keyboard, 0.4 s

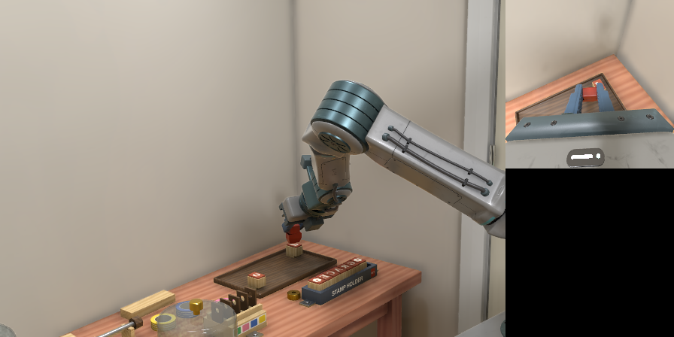R 69 592 1742, -32 63 71, 91 0 41, 23. Camera 686, -1 25 97, 100 3 0

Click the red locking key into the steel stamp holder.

> d36 s19 e16 x23
